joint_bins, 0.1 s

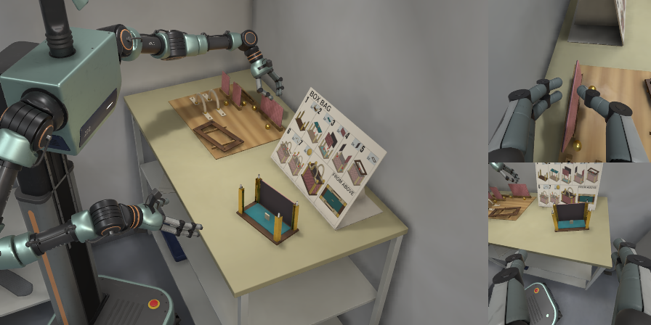R joints -21 46 137 70 -48 60, 407 -146 219, 50 71 -50, 82 -58 0, 126, tips 0 -75 146, 12 74 147, -12 74 147. L joints 19 62 43 96 -71 -2, 499 680 135, 57 -29 -77, -62 -77 -17, 22, tips 0 20 145, 12 -19 147, -12 -19 147. Torso joints 804. Base. Camera 830 -1138 1251, -19 76 -62, 97 25 1

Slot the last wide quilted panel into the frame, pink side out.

128 128 128 128 129 128 255 128 128 128 128 128 128 128 128 128 128 128 128 128 128 128 44 128 128 128 128 128 128 128 128 128 128 125 132 129
